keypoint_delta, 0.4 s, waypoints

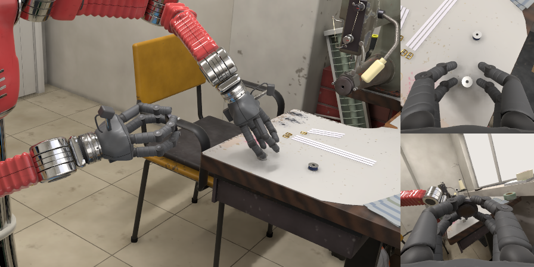R -31 432 1002, 89 -22 40, 45 29 -84, 8, tips 21 -10 143, 18 14 144, -18 20 146, -18 -21 146. L 209 570 1215, 60 79 -7, -12 0 -99, 38, tips 18 27 147, 18 -27 147, -18 -27 147, -18 27 146. Camera 608, 3 41 91, 100 -7 0

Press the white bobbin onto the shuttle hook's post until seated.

R500500500504502493496497507t498518490i500467479m500462480r500540478 L499513501501500503500501494t500500500i500500500m500500500r500500500
